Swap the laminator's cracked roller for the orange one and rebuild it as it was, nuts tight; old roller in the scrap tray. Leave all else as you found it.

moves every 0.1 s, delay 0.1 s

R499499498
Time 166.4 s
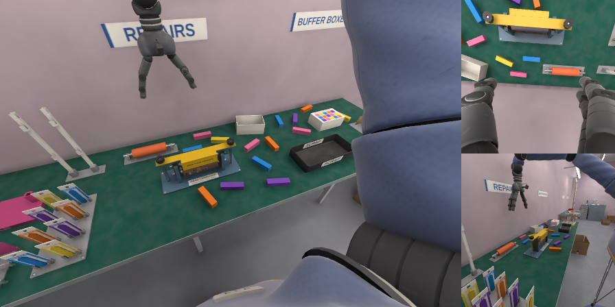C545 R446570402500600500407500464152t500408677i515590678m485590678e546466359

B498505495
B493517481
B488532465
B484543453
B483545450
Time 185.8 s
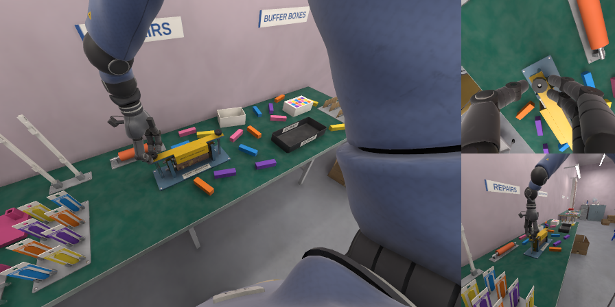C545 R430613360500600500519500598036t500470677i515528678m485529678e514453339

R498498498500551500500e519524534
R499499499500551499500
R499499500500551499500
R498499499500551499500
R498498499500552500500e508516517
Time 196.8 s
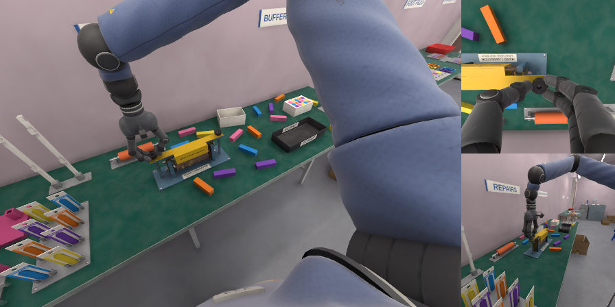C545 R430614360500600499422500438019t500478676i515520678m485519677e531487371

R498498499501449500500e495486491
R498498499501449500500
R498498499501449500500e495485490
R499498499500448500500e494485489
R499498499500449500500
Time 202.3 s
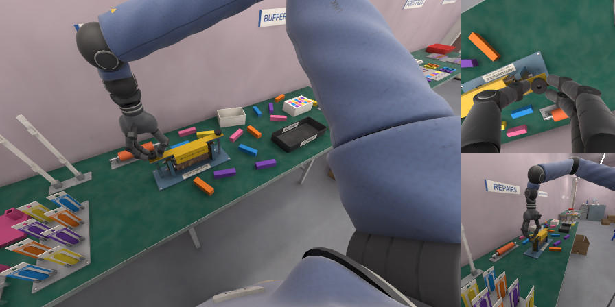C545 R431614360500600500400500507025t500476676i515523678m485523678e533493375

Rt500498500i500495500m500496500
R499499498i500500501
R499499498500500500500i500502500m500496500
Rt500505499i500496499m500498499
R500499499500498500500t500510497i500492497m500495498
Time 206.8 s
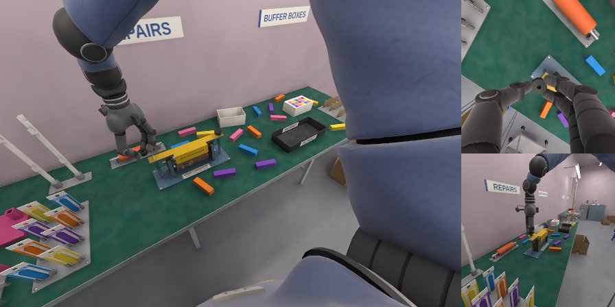C545 R424606353500600500553500585019t500477676i515520678m485519677e519461349

R483517481500546500500e484525517
R483517480500546500500e482526515
R482517480500547500500e482527515
R483517481500547500500e482528515
R483516481500547500500e482529514
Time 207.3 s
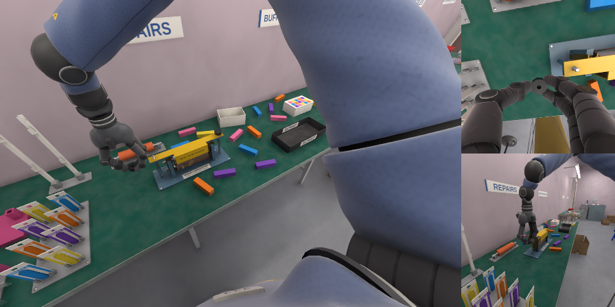C545 R415616344500600500599500516019t500478676i515519678m485519677e510474356

R482516481500546500500e481530512
R482517481500546500500e481530511
R483517481500546500500e480530510
R483519480500547500500e479533510
R482524480500548500500e477536509
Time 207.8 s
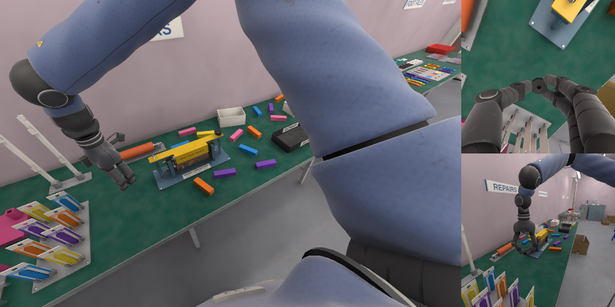C545 R406626334500600500578500437019t500478676i515519678m485519677e500489361

R484529482500544500500e478538509
R488536486500534500500e479539508
R492536491500522501500e484535507
R496529495500510501500
R499517497
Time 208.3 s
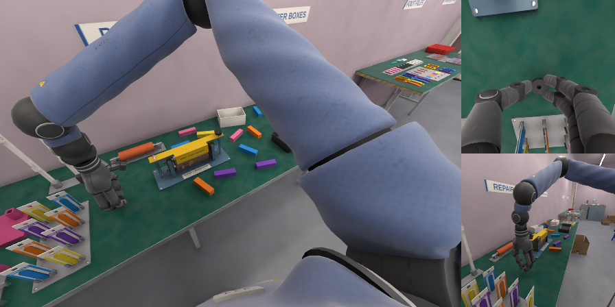C545 R401643328500600500535500406019t500478676i515519678m485519677e490506365

R500507499t500517493i500486494m500487495
Rt500512496i500489496m500491497
R500499499
hold
Rt500513495
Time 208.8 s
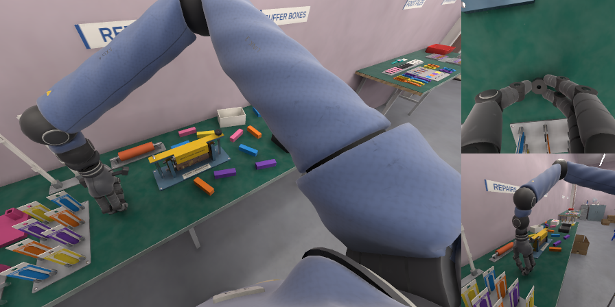C545 R401645328500600500535500406020t500477676i515519678m485519677e490508365

hold
R500499499500501500500
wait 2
R500500499
R500502499
R500503499
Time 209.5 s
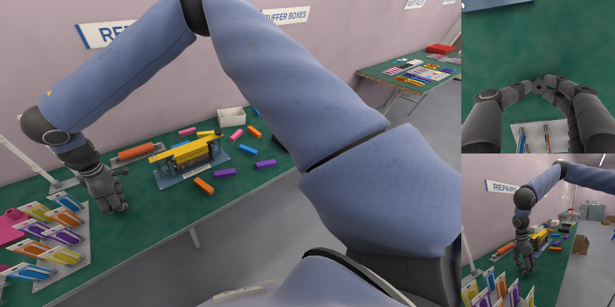C545 R401645328499600500534500406020t500477676i515519678m485519677e490509366

R500503499
R500503499
R500503499
R500503499
R500499499t500516494i500487496m500488496
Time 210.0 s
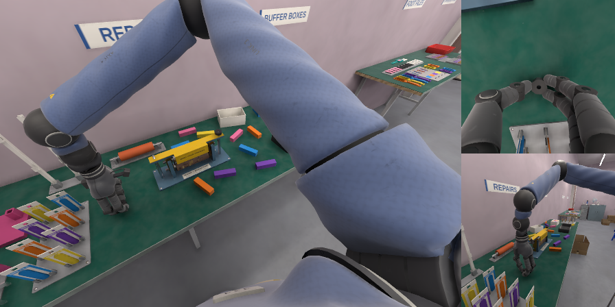C545 R401647329499600500535500406019t500477676i515519677m485519677e490510366

hold
Ri500487495
hold
hold
hold
Rt500510497i500492498m500493498
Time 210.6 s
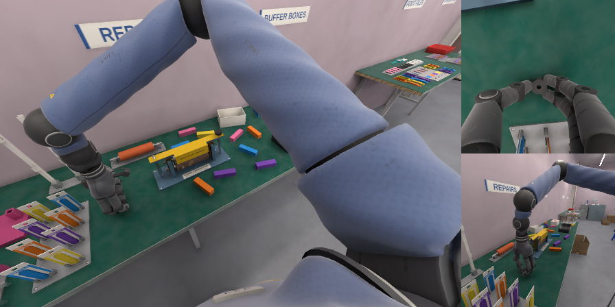C545 R401647329499600500535500406019t500477676i515519677m485519677e490510366

Rt500502500i500499500m500499500
Rt500499500i500501500m500501500
Rt500498500i500502500m500503500
Rt500497500i500503500m500504500
Rt500494500i500508500m500507500
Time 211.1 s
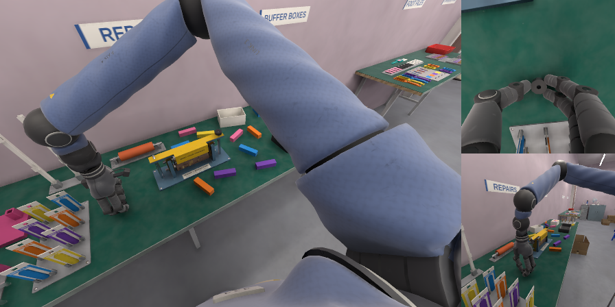C545 R401647329500600500535500406025t500474676i515522678m485522678e490510366

Rt500494500i500508500m500507500
Rt500497500i500505500
Ri500502500
hold
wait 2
R500488499
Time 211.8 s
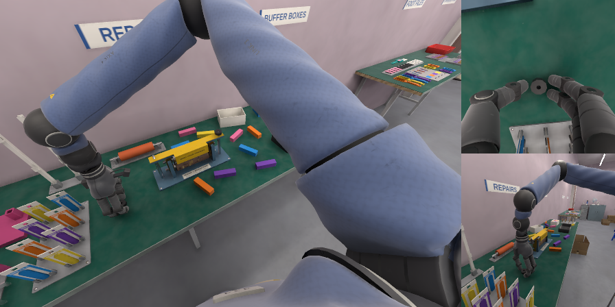C545 R401647328499600500535500406037t500470676i515529678m485529678e490510366

R500475499
R500461500
R501452500500501499500e512470493
R506445504500507499500e518467494
R514442510500514499500e529469499
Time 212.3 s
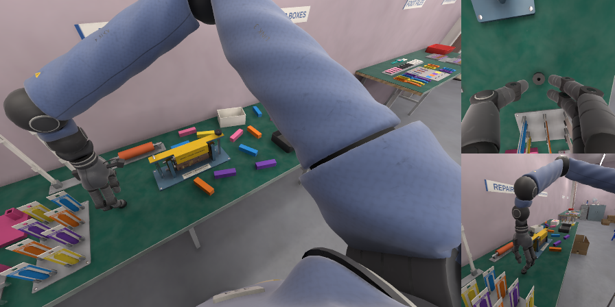C545 R401630329500600500533500406037t500470676i515529678m485529678e496496363

R526449520500525500500e541478508
R536460527500535500500e549487514
R544473533499543499500e554497519
R550483537499548499500e557505521
R551489538499550499500e558509520
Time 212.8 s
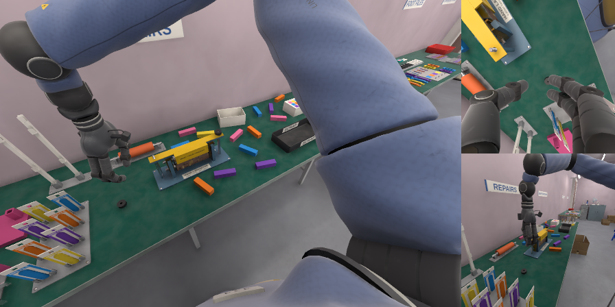C545 R419608342499600500475500403037t500470676i515529678m485529678e523490371

R551490538500551499500e557509517
R550490537500551499500e556509513
R550491537500550499500e556509510
R551491537499550499500e556510507
R551490537500550499500e555510505
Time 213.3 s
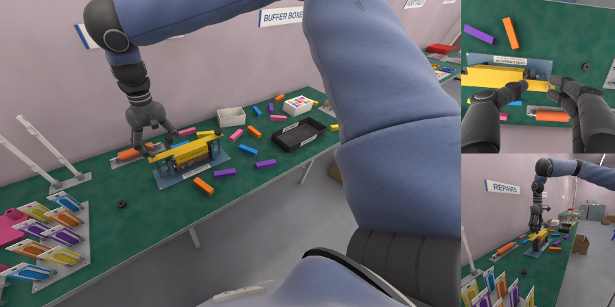C545 R446604362499600500408499461037t500470676i515529678m485529678e554494377

R551490538500550499500e553509502
R550491538500550499500e552510500
R550490538500551499500e550509497
R550491537500550499500e547506494
R545493533500545499500e539487486
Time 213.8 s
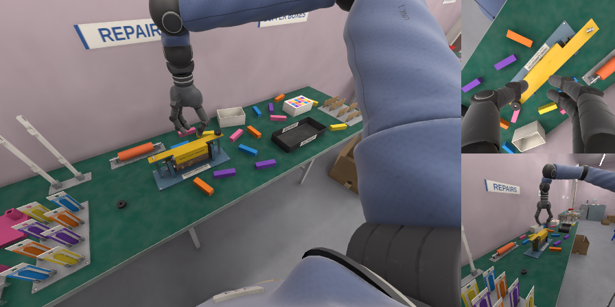C545 R472599383499600500414499550037t500470676i515529678m485529678e582498376

R540498528500539499500e528470479
R529506521501530499500e518475483
R520516515501521499500e511497495
R511522508500512500500e507511503
R504519503500505500500
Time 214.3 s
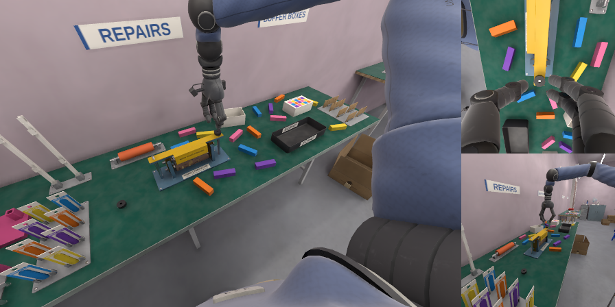C545 R489603395500600500454500589037t500470676i515529678m485529678e592492371

R501511499
R499502498
hold
hold
hold
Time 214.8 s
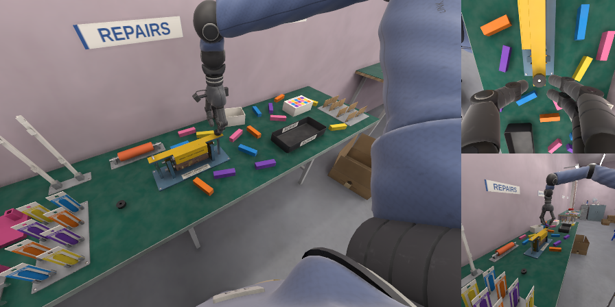C545 R490607396500600500456500590037t500470676i515529678m485529678e592493371

hold
hold
R499506499
R499513499
R499516499
R499514499
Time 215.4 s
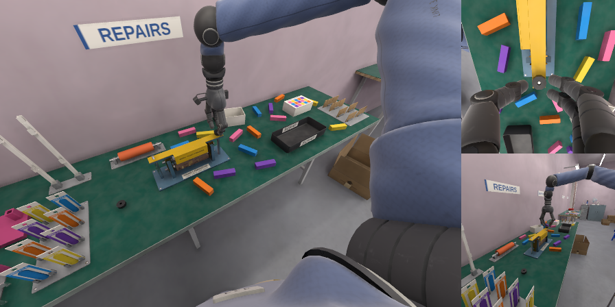C545 R489612396500600500456501590037t500470676i515529678m485529678e591496373

R499508499
hold
hold
R500498498t500504500i500496500m500497500
Rt500511500i500489500m500489500
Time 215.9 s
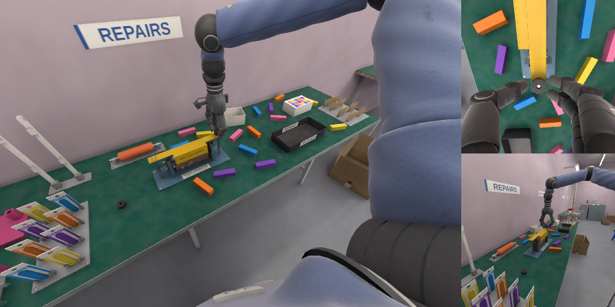C545 R489614396500600500456500590035t500470676i515528678m485528678e591497373

Rt500504499i500496499m500497499
Rt500502500i500498500m500499500
Ri500499500m500496500
Rt500499501i500501501m500497501
Rt500499500i500501500m500496500
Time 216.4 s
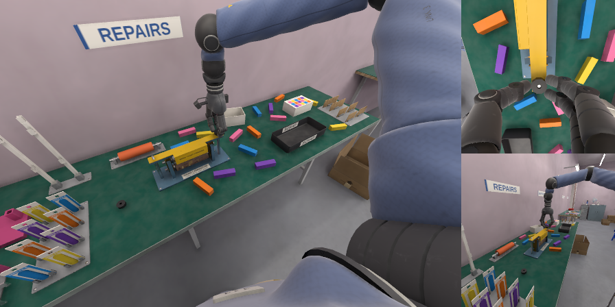C545 R489614396500600500456500590025t500475677i515523678m485522678e591497373

Rt500503499i500498499m500499499
Rt500509497i500493498m500495498
Rt500510497i500492498m500493498
Rt500510497i500492498m500492498
Rt500511496i500492497m500491497
Rt500513495i500490497m500490496
hold
Rt500514495i500490497m500489497
R499498499500499500500
R499498499500492500500
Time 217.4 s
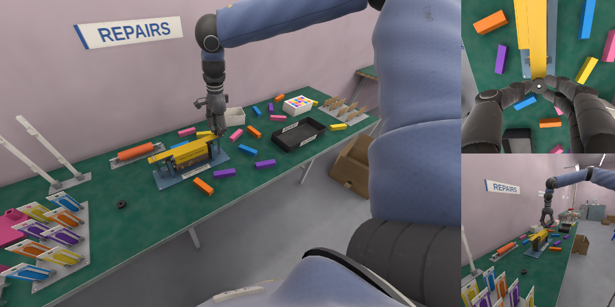C545 R489614396500600500456500590020t500477676i515520677m485520677e591497373

R500499499501483500500e499497499
R500498499501472500500
R500498499500463500500e498493497
R500499500500456500500t500515494i500489496m500489495
R500498500500452500500t500517493i500487495m500487495
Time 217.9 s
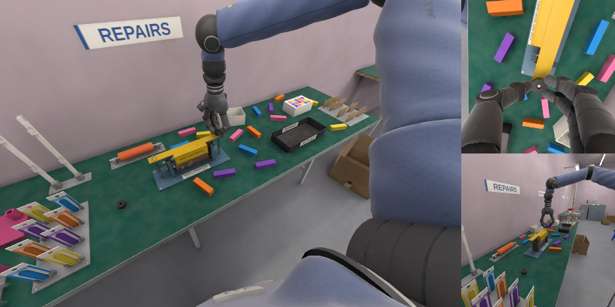C545 R490614396500600500421500561020t500477676i515520677m485520678e590494372

R500498500500451500500t500519493i500486495m500486495e496493497
R499498500500451500500t500520492i500485494m500485494
R499498500501450500500e495490496
R499498500501450500500
R499498500501450500500e494491497
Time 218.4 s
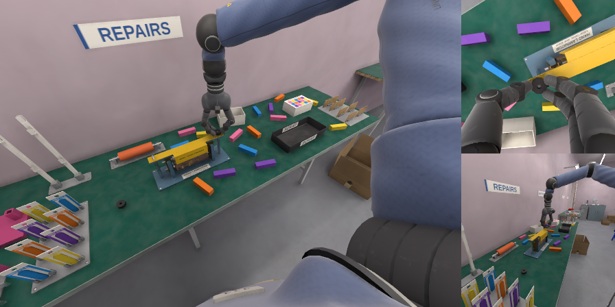C545 R490614396500600500403500476019t500478676i515520677m485519677e588489370

R499498500501450500500
R499498499501451500500e494490496
R499498499500450500500
R498498499500450499500e492490496
R499498499501451500500
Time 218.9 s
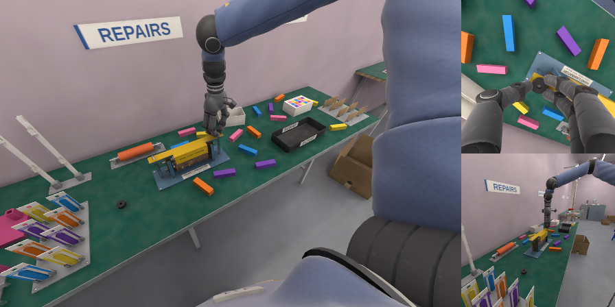C545 R489614397500600499459499409019t500478676i515520677m485520677e585483368

R499498499501451500500e494490495
R499498499501450500500
R499498498500450500500e491489495
R499498498500450500500
R499498498501450500500e492489495
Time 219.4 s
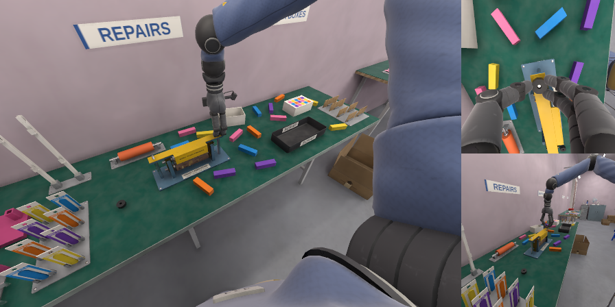C545 R489614397500600499546499411019t500478676i515520677m485520677e581477365

R499498498501449500500
R499498498500449500500e491489494
R500498498500448500500
R500498498501448500500e491488493
R500498498501448500500
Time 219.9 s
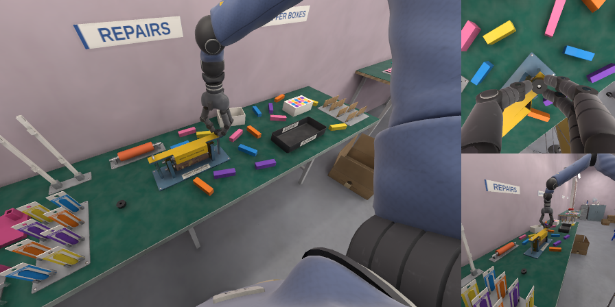C545 R489614396500600500599500484019t500478676i515520677m485520677e577470361

R500498498500448500500e490488493
R500498499500449500500
R500498499500449500500
R500498499500450500500t500515494i500488496m500488496
R500498499500450500500t500506498i500495499m500495499e497497498
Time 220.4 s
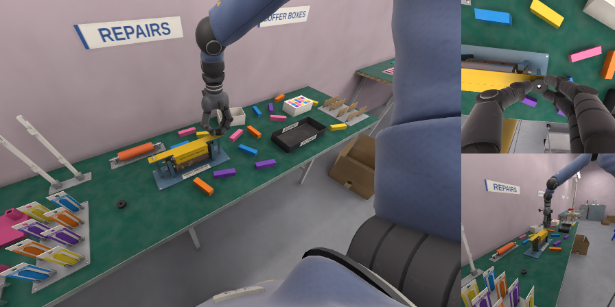C545 R489614396500600500571500570019t500478676i515520677m485519677e571464357

R500498499501451501500t500499500i500501500m500501500e502501501
R500498499500461501500t500498500i500502500m500502500
R500499499500480500500t500498500i500503500m500503500e500503502
Rt500497500i500504500m500504500
Rt500495500i500506500m500507500
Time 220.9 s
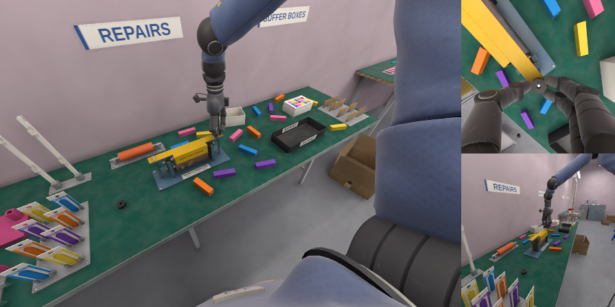C545 R489614396500600500517500599025t500475676i515523678m485522678e572464356

Rt500495500
R499498498500509500500t500497500e511514510
R498497498500528500500i500502500e530539525
R499498500500544500500e533546528
R501498501500550500500
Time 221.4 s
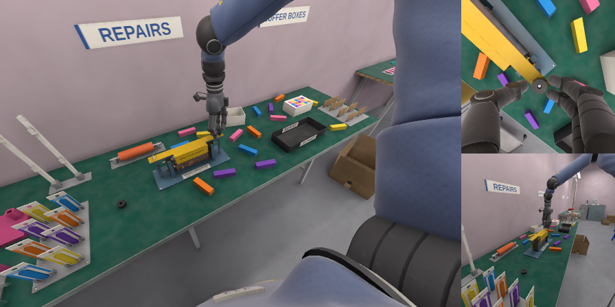C545 R489613396500600500542500591036t500470676i515528678m485528678e581475364

R499497499500550500500
R497497497500550499500
R498499498500550499500e504513508
R499500500500550500500
R500499500500550500500e506513506
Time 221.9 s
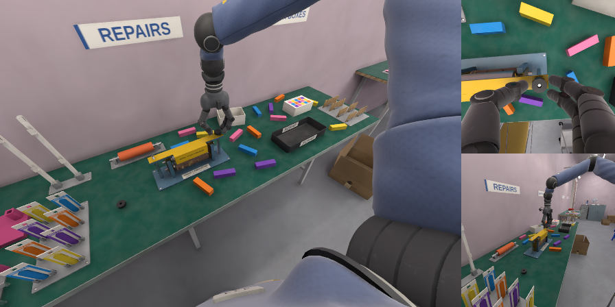C545 R489613396500600500598500522036t500470676i515529678m485528678e585483367

R500499500500550500500
R500498499500551500500e505512506
R499499499500550500500
R499498499500550500500e504512506
R500499500500550500500
